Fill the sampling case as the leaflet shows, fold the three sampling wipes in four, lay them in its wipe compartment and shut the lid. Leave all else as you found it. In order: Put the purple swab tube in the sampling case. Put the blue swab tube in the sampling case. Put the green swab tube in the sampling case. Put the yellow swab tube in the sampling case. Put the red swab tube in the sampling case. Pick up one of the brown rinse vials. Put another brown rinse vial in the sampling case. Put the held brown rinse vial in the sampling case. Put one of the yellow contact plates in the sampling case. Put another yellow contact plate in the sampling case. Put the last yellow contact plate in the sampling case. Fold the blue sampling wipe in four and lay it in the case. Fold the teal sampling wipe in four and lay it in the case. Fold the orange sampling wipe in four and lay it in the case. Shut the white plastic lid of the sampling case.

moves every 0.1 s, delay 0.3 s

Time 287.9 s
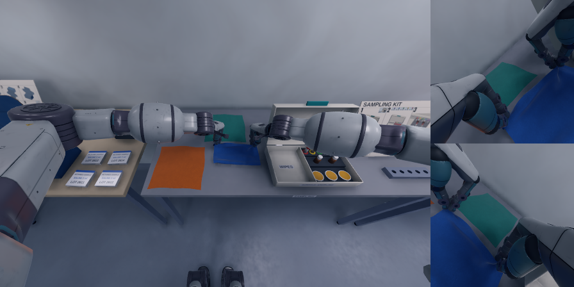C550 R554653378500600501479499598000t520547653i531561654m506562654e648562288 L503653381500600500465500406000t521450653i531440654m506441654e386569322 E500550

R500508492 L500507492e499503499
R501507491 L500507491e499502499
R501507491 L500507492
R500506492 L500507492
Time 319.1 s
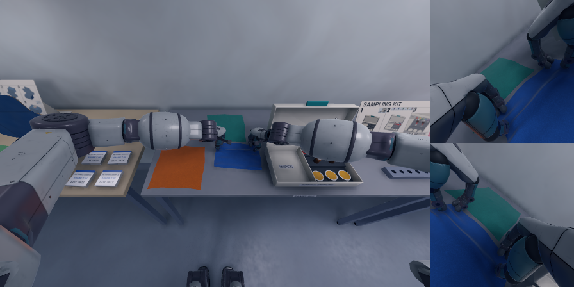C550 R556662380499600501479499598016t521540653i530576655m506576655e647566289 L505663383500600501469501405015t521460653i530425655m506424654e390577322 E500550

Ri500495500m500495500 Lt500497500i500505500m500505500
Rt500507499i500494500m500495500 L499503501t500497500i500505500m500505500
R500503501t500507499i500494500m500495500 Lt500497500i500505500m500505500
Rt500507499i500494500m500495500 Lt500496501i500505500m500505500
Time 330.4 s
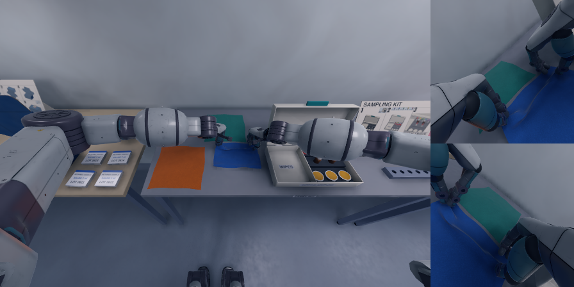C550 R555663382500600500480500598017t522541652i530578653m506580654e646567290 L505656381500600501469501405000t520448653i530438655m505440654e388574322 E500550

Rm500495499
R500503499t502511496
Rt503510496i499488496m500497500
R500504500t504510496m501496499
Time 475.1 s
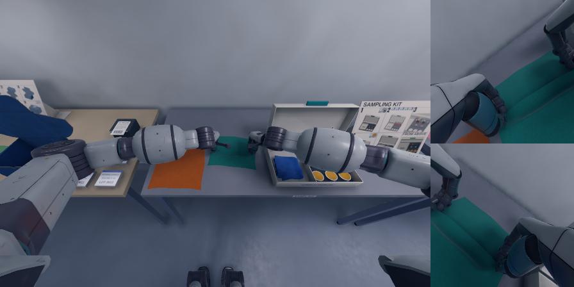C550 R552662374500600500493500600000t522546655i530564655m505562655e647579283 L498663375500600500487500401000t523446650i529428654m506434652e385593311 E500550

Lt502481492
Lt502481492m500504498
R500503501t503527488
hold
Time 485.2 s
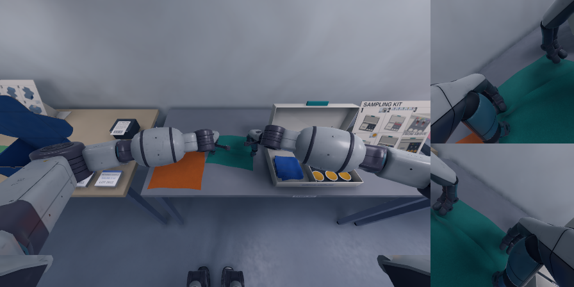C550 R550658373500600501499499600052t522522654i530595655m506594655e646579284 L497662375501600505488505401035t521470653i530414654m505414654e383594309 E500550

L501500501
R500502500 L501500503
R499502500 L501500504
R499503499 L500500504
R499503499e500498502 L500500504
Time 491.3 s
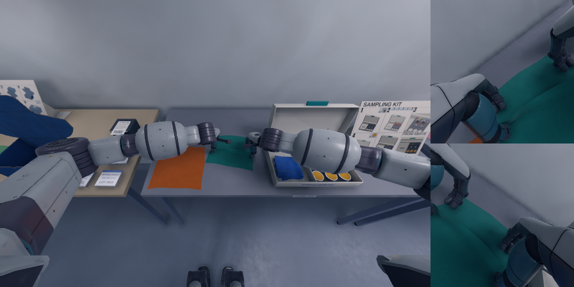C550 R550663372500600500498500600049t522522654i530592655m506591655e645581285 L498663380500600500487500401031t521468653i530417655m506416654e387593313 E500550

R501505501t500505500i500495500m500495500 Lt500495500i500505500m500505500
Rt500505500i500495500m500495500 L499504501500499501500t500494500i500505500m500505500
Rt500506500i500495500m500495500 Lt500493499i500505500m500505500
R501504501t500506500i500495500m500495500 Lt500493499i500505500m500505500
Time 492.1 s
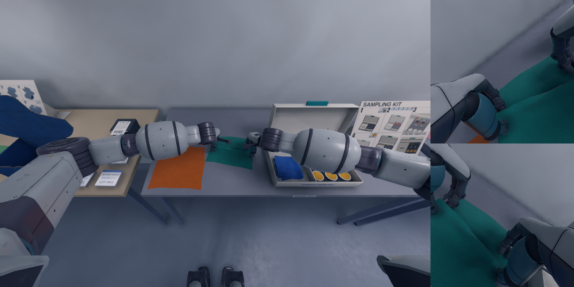C550 R550662372500600500498500600029t521531654i530580655m506579655e645581285 L498663380499600499488499401010t521459653i530429655m506428654e387593313 E500550

Rt501507500i500494500m500495500 Lt500496500i500506500m500505500
R501504501t501507500i500494500m500494500 Lt500495500i500506500m500505500
Rt501507500i500494500m500494500 Lt500495500i500505499m500505500
Rt500508499i500494499m500494499 Lt500498499i500503499m500501499
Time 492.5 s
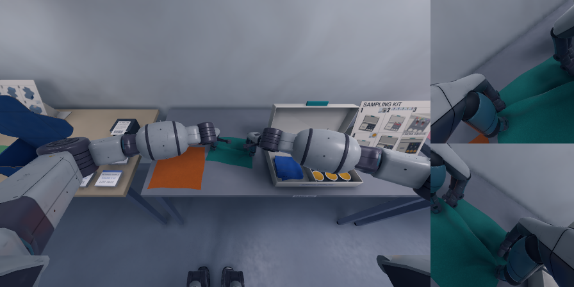C550 R550662373500600500498500600016t521537654i530573655m506573655e645581285 L498663380500600500488500401000t522455653i530435655m506434655e387593313 E500550

Rt500508499i500493499m500494499 Lt501486496i499511496m500505498
R501505500t500507499i500494499m500494499 L499504500t502475491i498518493m501509496
Rt500506500i500495500m500495500 Lt503467487i498522490m501511495
Rt500501500i500495500m500495500
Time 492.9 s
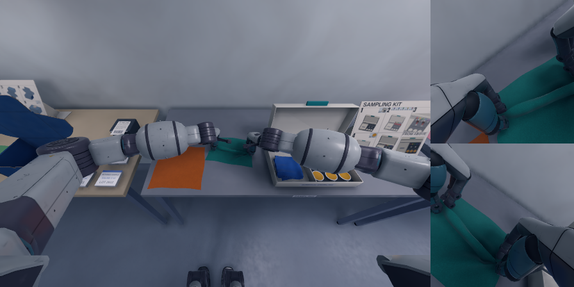C550 R550662372500600500498500600002t521544654i530566655m506567654e645581285 L498663380499600499488499401000t522455654i530437655m506436655e387593313 E500550

R502504501t501512496i499492497m500497498
Rt503524491i499484493m500493496 L499505501
Rt504533487i499480491m501491495
R501504501i499484492 L500504501
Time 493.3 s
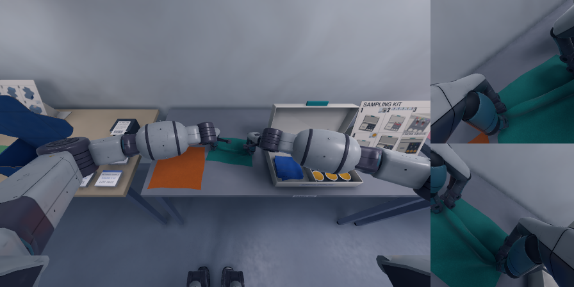C550 R550662372500600500498500600000t521547654i530562655m506561654e645581285 L498663380499600499488499401000t522453654i530436655m506439654e387593313 E500550

R501505501t506529488m501494497
Rt506528488
hold
L499505501
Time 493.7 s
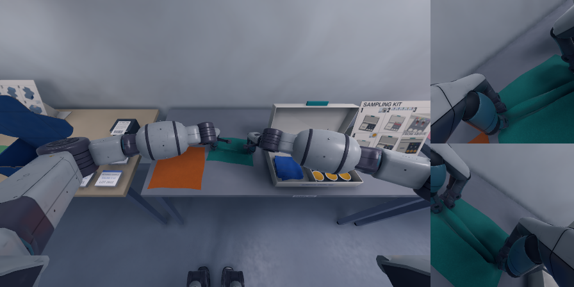C550 R550663373500600500498500600000t519552653i529561654m506559653e645581285 L498663380499600499488499401000t522453654i530436655m506439654e387593313 E500550

hold
R501505500
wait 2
R501503500 L499503501
R501501500 L499501501
R501497501 L499497501
R501493501 L499492500
R501488501 L500488500
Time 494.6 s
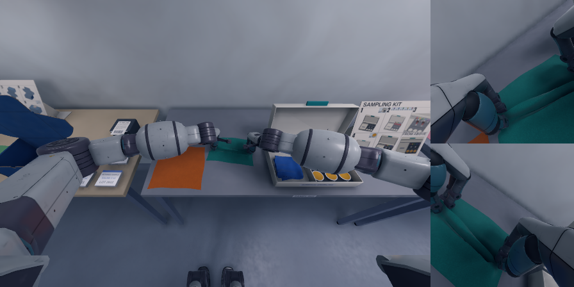C550 R550662372500600500498500600000t519552653i529561654m506559653e645581284 L498663380499600499488499401000t522453654i530436655m506439654e387593313 E500550

R501486500 L500487499
R500488500 L500488499
R500491500 L500491499
R500494500 L500494500
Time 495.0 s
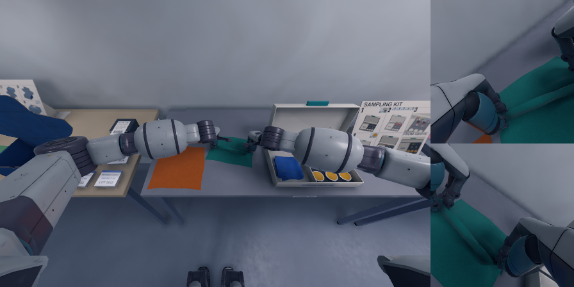C550 R550658372500600500498500600000t519552653i529561654m506559653e646579284 L498659380499600499488499401000t522453654i530436655m506439654e386591313 E500550

R501496500 L500496500
hold
Rt503509497i500496498m500501500
hold
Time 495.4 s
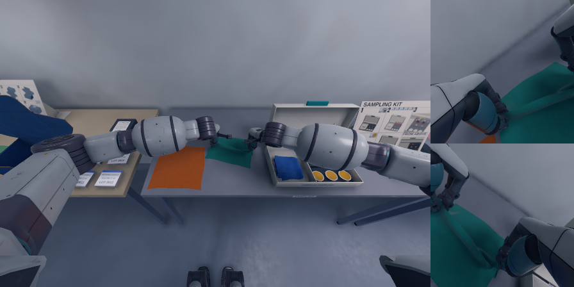C550 R550654372500600500498500600000t519552653i529561654m506559653e646578284 L498655380499600499488499401000t522453654i530436655m506439654e386590313 E500550

Rt503511496i500495497m500501499
Rt503513495i500492496m500499499
Rt503511496i500493497
Rt502505498i500496499m499500500
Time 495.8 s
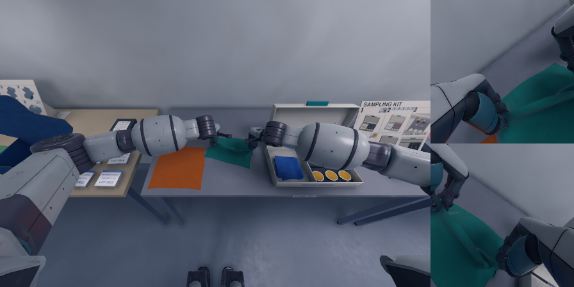C550 R550654373500600500498500600000t519552652i530563655m506561654e646577284 L498654380499600499488499401000t522453654i530436655m506439654e386590313 E500550

R499502500t501499500i500501500m499502501 L500502500
hold
R500501500t501499500
hold
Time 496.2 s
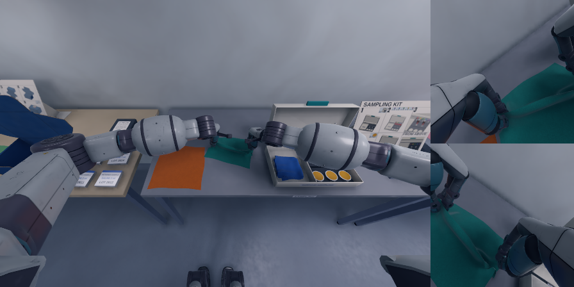C550 R550654373500600500498500600000t520552652i531564655m505562653e646578284 L498655380499600499488499401000t522453654i530436655m506439654e386590313 E500550

hold
R499501499t501497500i500502501m500503501
Rt501486501i500513502m499511501 L500501499500501500500
R497501499t501474501i501523501m500525501
R496500500500501500500t500473500i500525500m501521500
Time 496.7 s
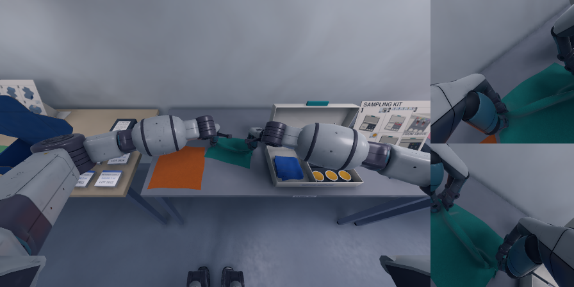C550 R550654372500600500498500600000t520551652i531565655m505564654e646578284 L498655380499600499488499401000t522453654i530436655m506439654e386590313 E500550

R494501500t500482500i499519499m501516499 L500500500500501499500
R493501499500501500500m501509499 L500501500500502499500
R492501499i499503499 L500501500500502500500e498496501
R492501499500501500500t501500500 L500501500500502500500
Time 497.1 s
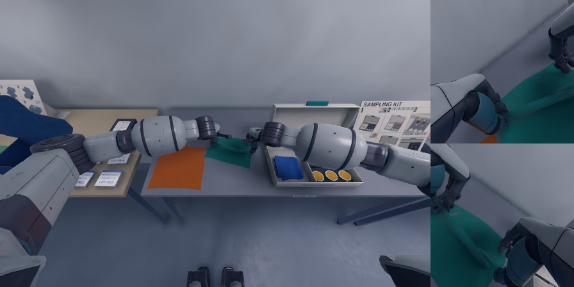C550 R548654372500600500499500600045t520524653i531591655m506588655e645579285 L498655379500600499487499401000t522453654i530436655m506439654e385590313 E500550

R493502499e495501507 L500501500500502500500
R493503499500501500500t501501500i500499500 L500502500500502500500
R494504500 L500501500500502500500
R496504500500501500500 L499500501500502500500
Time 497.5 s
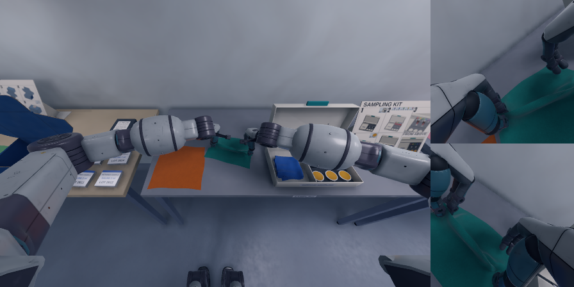C550 R545655372500600500501500600051t521522653i530594654m506593654e643580287 L498655379500600499484499401000t522453654i530436655m506439654e385589313 E500550

R498507499 L499501500500502499500
R499508499 L500501500500502499500
R500508500 L500501500500502500500
R500507500 L500501500500502500500
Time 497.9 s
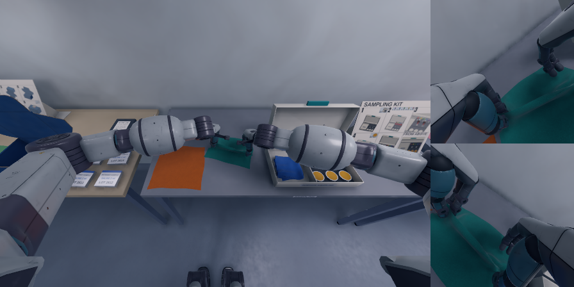C550 R543657371500600500502500600050t521522653i530593655m506593654e642581288 L498655379500600499481500402000t522453654i530436655m506439654e384589312 E500550

R500507500
R500505500 L500501499500501500500
R500503500
L500500500
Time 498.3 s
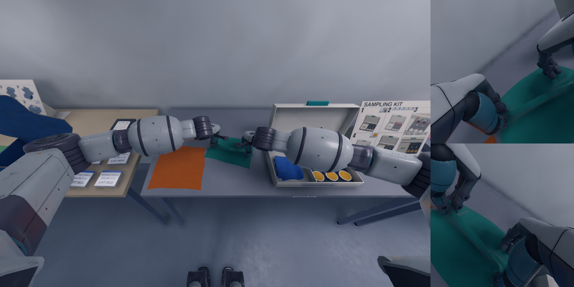C550 R543660371500600500502500600050t521522653i530593655m506593654e641583288 L498656379500600500478500402000t522453654i530436655m506439654e383588312 E500550

R500501499
hold
hold
hold
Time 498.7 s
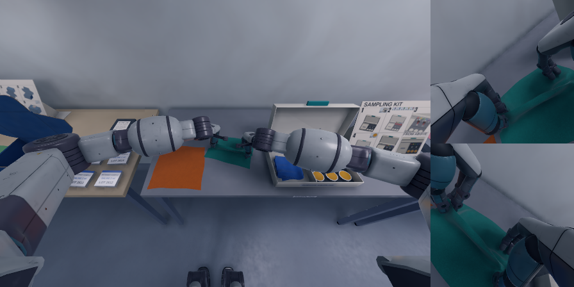C550 R543661371500600500502500600050t521522653i530593655m506593654e641583288 L498656379500600500477500403000t522453654i530436655m506439654e383588312 E500550

hold
hold
R500500501
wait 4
R500501500
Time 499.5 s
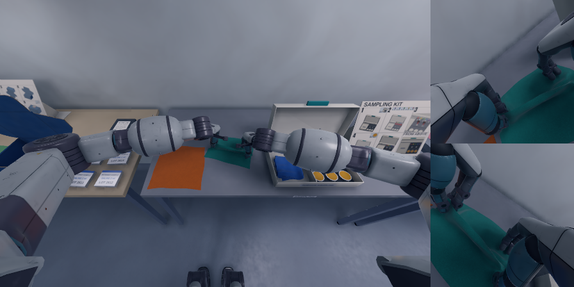C550 R543661371500600500502500600050t521522653i530593655m506593654e641583288 L498656379500600500477500403000t522453654i530436655m506439654e383588312 E500550

R500503500
R500503500
R500503500
R500503500
R499503499
R500503499
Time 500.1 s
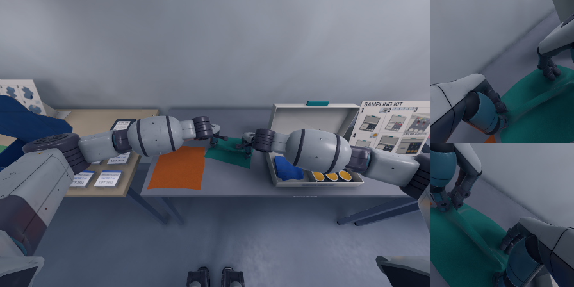C550 R543662371500600500502500600050t521522653i530593655m506593654e641584288 L498656379500600500477500403000t522453654i530436655m506439654e383588312 E500550

hold
R500503500
Ri500501500
hold
hold
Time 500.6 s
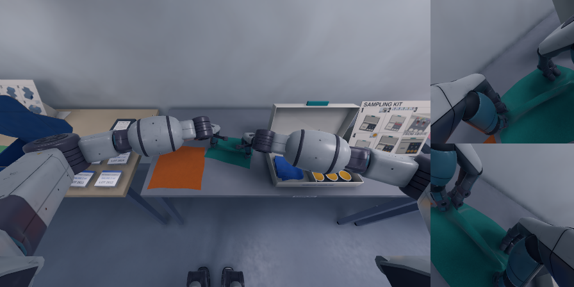C550 R543662372500600500502500600050t521522653i530593654m506593654e641584288 L498656379500600500477500403000t522453654i530436655m506439654e383588312 E500550

Rt500501501
hold
Ri499501501
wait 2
R501503500499500499500t501500500
Rt501505500i500495500m500497501
Rt500506499i501493499m500495500
Rt500506499
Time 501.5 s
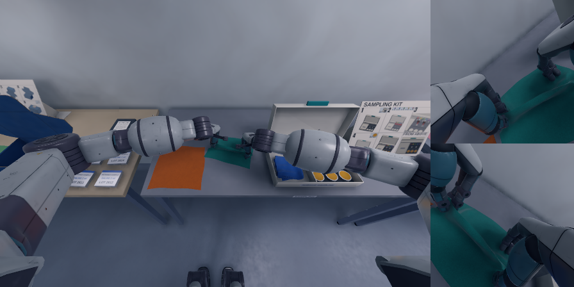C550 R543662372500600500502500600050t521523654i529593655m506593654e641584288 L498656379500600500477500403000t522453654i530436655m506439654e383588312 E500550

R500503499t500505500i500494500m500494500
Rm500495500
Rt500503500i500496500m500495500
Rt500504500i500495500m500495500
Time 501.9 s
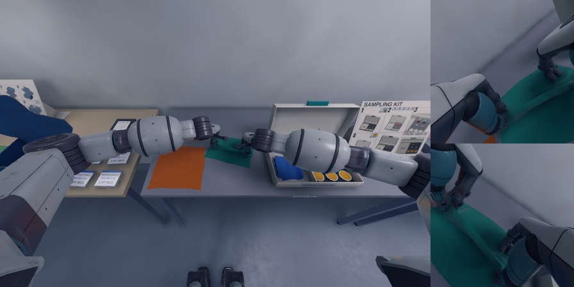C550 R543662372500600500502500600039t521529653i530587654m506589654e641584288 L498656379500600500477500403000t522453654i530436655m506439654e383588312 E500550

Rt500505500i500494500m500495500
Rm500495500
R500504499t500505500i500495500m500495500
Rt500505500i500495500m500495500
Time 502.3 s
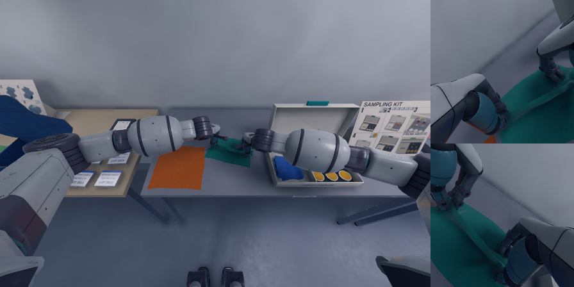C550 R543662372500600500502500600030t522532653i530582655m506582655e641584288 L498656379500600500477500403000t522453654i530436655m506439654e383588312 E500550

R501503500t500506500i500495500m500495500
Rt500506500i500495500m500495500
Rt500507499i500495500m500495500
R500503500t500507499i500495500m500495500
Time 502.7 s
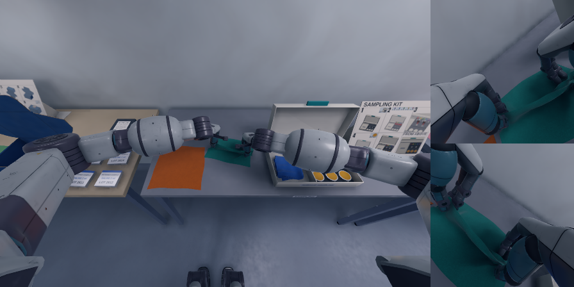C550 R543662371500600499502501600019t521536654i530576655m506576655e641584288 L498656379500600500477500403000t522453654i530436655m506439654e383588312 E500550

Rt500507499i500495500m500495500
Rt500505500i500495500m500495500
Rt500504500i500495500m500495500
Rt500505500i500494500m500494500
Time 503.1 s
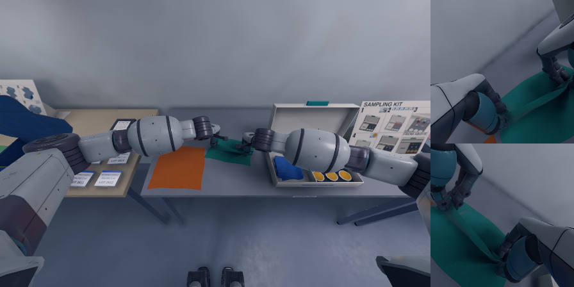C550 R543662372500600499502501600006t522543653i529569655m506570655e641584288 L498656379500600500477500403000t522453654i530436655m506439654e383588312 E500550

Rt500506499i500493499m500494499
Rt500508498i500494498m500497498
Rt501521493i499486494m500493496
Rt503531488i499479491m501489494
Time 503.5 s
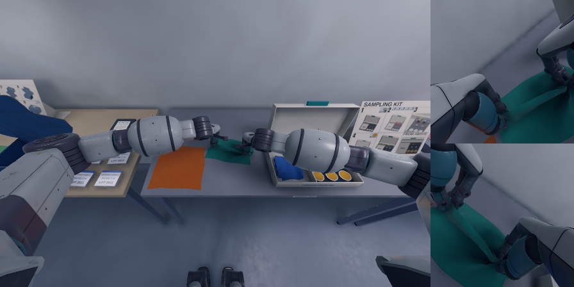C550 R543662372500600500502500600000t522545654i530566656m506565656e641584288 L498656379500600500477500403000t522453654i530436655m506439654e383588312 E500550

Rt503534486i499479490m501487494
hold
Rt504535486
hold
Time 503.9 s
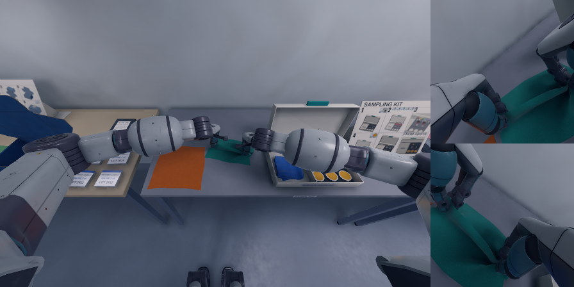C550 R543662372500600499502501600000t521544654i528563655m505565655e641584288 L498656379500600500477500403000t522453654i530436655m506439654e383588312 E500550

hold
hold
hold
hold
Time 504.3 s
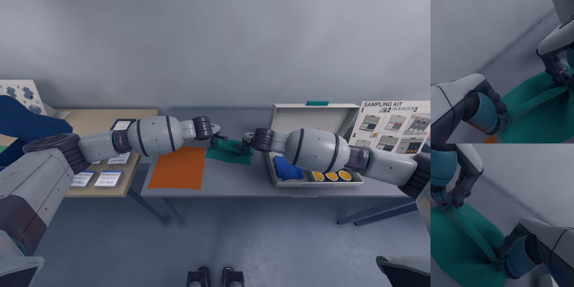C550 R543662372500600499502501600000t521546654i530565655m505564655e640584288 L498656379500600500477500403000t522453654i530436655m506439654e383588312 E500550

hold
R500500500
R501500500
R501497500
R501493500
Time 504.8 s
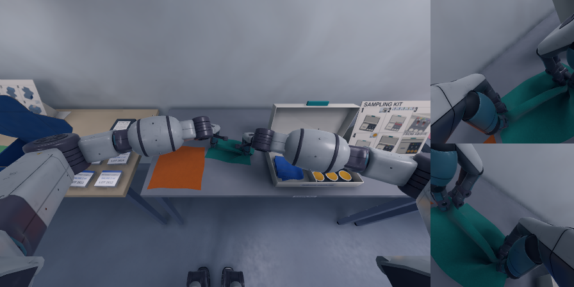C550 R543662371500600499502501600000t520546654i530564655m505564655e641584288 L498656379500600500477500403000t522453654i530436655m506439654e383588312 E500550

R500489501
R500488501i498479491
R501489501
R501492500
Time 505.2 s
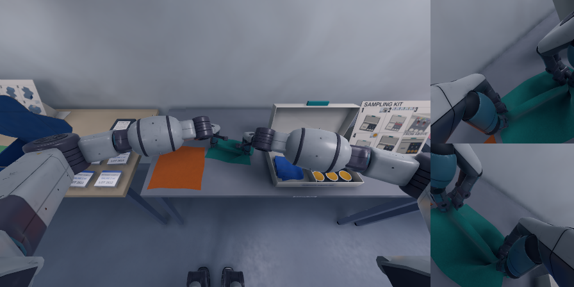C550 R543660371500600499502501600000t521547654i530564655m505561654e641583288 L498656379500600500477500403000t522453654i530436655m506439654e383588312 E500550

R500494500
R500497500i498479490
hold
R501500500
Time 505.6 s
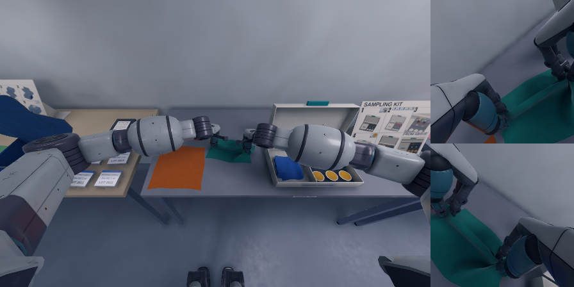C550 R543655372500600499502501600000t521547654i531563655m505561654e642581288 L498656379500600500477500403000t522453654i530436655m506439654e383588312 E500550

hold
R500500500
hold
R500499500 L500498500
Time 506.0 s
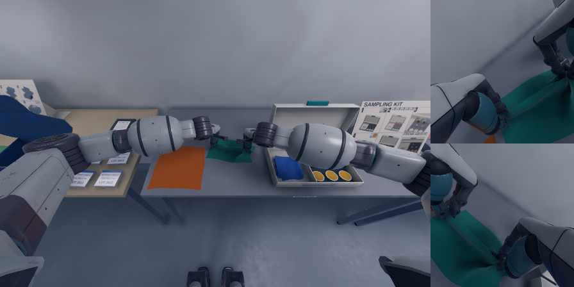C550 R543655372500600499502501600000t520547654i528564655m505561654e642581288 L498656379500600500477500403000t522453654i530436655m506439654e383588312 E500550

R501496500500499500500 L501496499
R502490501500498500500 L502490498500499500500
R503485502500497501500 L502485497500498500500
R503479503500496501500e507485499 L503479497500498500500
R504475504500495500500 L504476496500497500500
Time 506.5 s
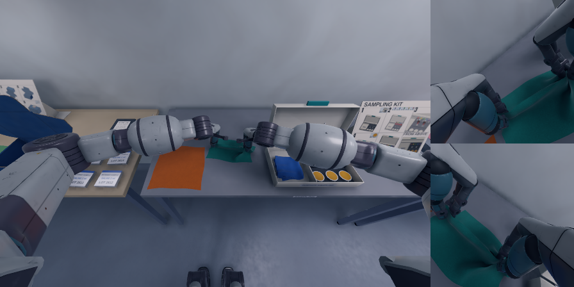C550 R544653372501600499501501600000t520547654i528564655m505561654e643580288 L498654379500600500478500403000t522453654i530436655m506439654e383588312 E500550

R504473505500495500500 L504473496500497500500
R504473504500495500500 L504474496500497501500e503488508
R504475504500495500500 L504476497
R504479504500496501500 L503479497500498500500
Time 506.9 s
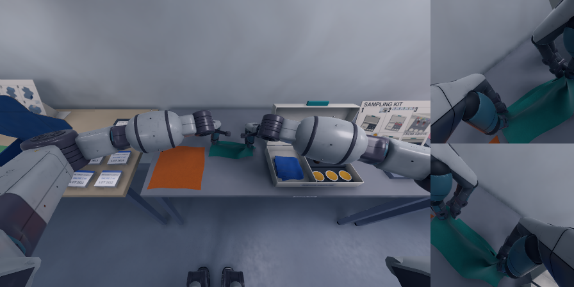C550 R545644373500600500494500600000t519547654i528564655m505561654e645574287 L500645377501600500481500402000t522453654i530436655m506439654e384585314 E500550

R503486502500497501500 L502485498500498500500
R501490501500498500500 L502490498
R500495501 L501495499
hold
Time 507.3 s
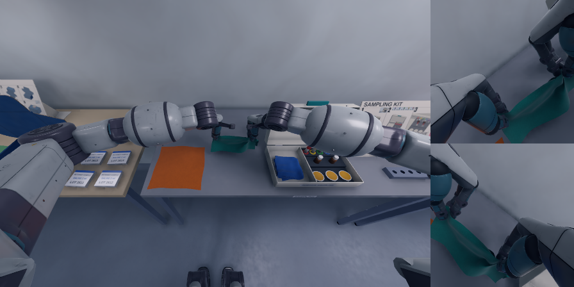C550 R547634375499600500488500599000t519547654i528564655m505561654e648569286 L501635376501600501485501401000t522453654i530436655m506439654e385581316 E500550

hold
hold
hold
hold
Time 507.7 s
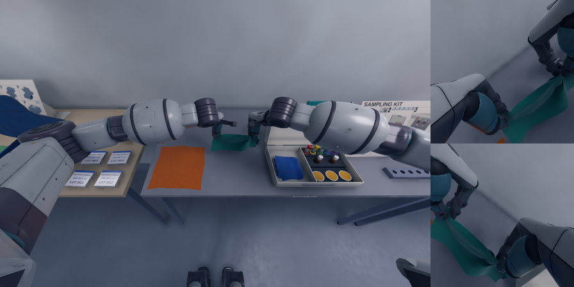C550 R547632375500600500487500599000t519547654i528564655m505561654e648569286 L501633375500600500485500401000t522453654i530436655m506439654e385581317 E500550

R500500500
hold
hold
hold
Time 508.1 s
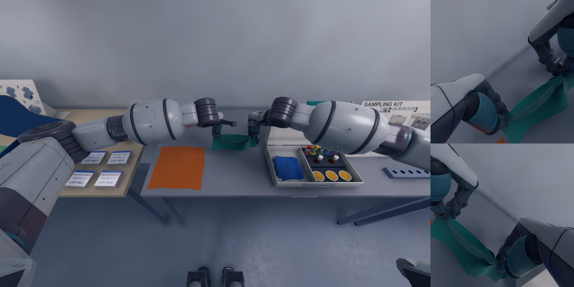C550 R547632375500600500487500599000t519547654i528564655m505561654e648569286 L501633376500600500485500401000t522453654i530436655m506439654e385581317 E500550

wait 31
R500502499 L500502499
R501505498 L500505498500499500500
R501511497 L501510496
R501515495500499500500 L501514494
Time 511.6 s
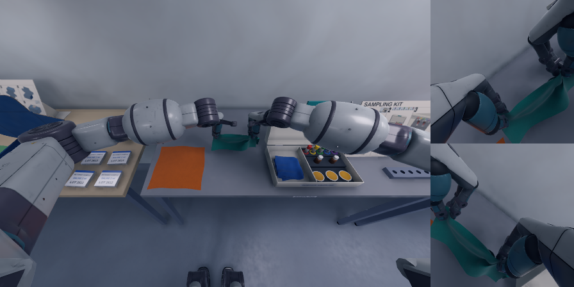C550 R547632375500600500487500599000t519547654i528564655m505561654e648569286 L501633375500600500485501401000t522453654i530436655m506439654e385581317 E500550

R501519493e501503496 L501518491499500500500e500507497
R501519491 L501517488e499507496
R501516486 L502513482e499507495
R501513480 L502510477e498508495
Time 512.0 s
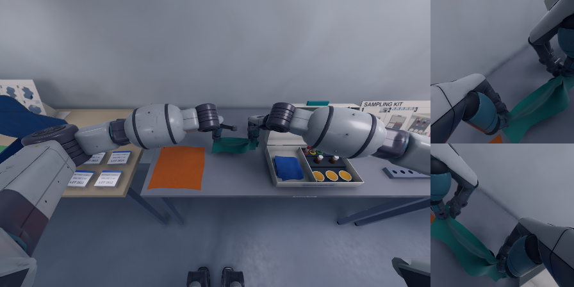C550 R547638373500600500486500599000t519547654i528564655m505561654e648571285 L502639373500600500486500401000t522453654i530436655m506439654e385584316 E500550

R502508478 L501506477e497507495
R502508476 L501507477e497507495
R501508477 L501510479e498507495
R501511479 L501513479
